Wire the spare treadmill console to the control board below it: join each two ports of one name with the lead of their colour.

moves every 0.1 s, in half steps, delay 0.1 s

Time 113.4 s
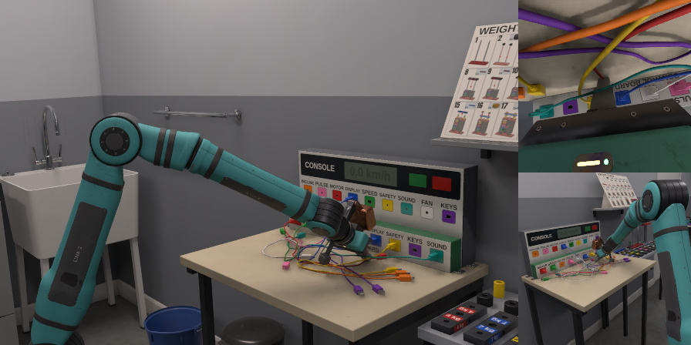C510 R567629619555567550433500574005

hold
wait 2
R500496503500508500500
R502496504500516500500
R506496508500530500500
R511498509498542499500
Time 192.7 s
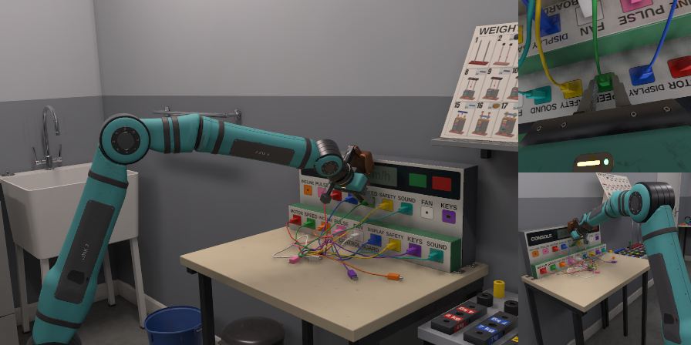C510 R574597656557567547436500577027

R466466475500502500500
R451456459500508500500
R432462438499520502500
R418476421497534503500
R420498407496546505500
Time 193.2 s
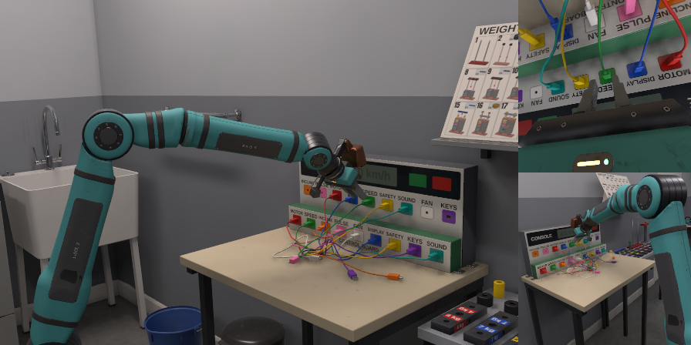C510 R565591648560567543442500581027

R437514397496556507500
R469534387497562510500
R499546382496564509500
R525556381498564506500
R539556384498564501500
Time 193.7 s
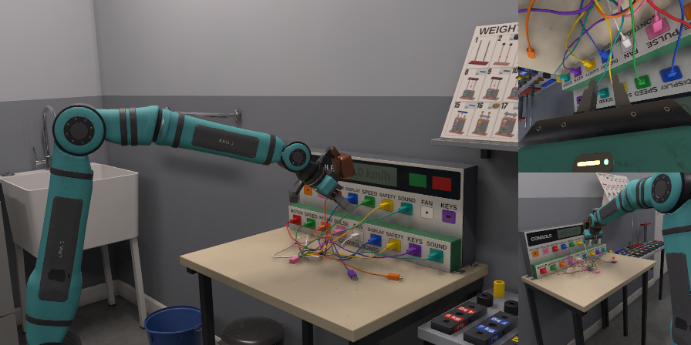C510 R557597625568572515479499598027

R546558386499564496500
R547556389499564492500
R549558389496564488500
R548558386495562488500
R546556393496550493500
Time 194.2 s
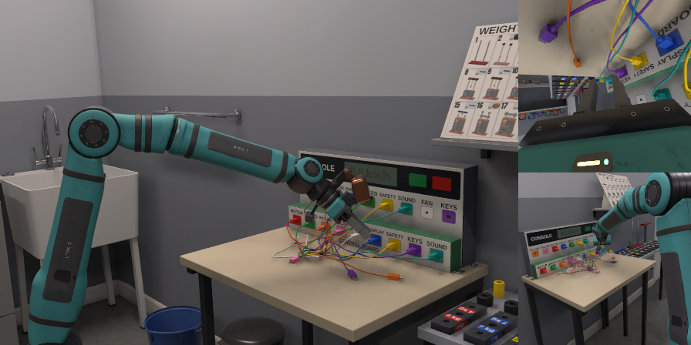C510 R566609602570569483524500597027

R540548407496536495500
R530536431499522496500
R519526453
hold
R502504490
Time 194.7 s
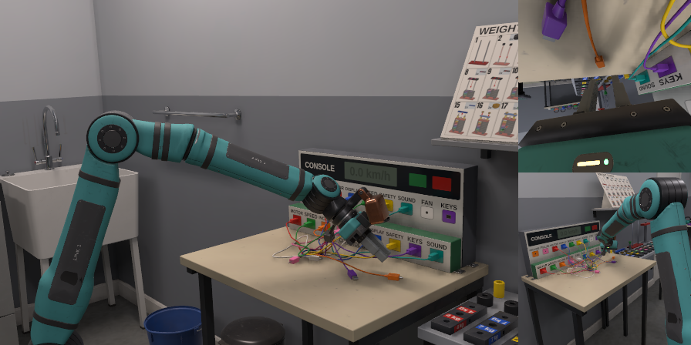C510 R573618586567567468544499590027

hold
hold
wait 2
R504504498
R509512496
R516528492501500502500
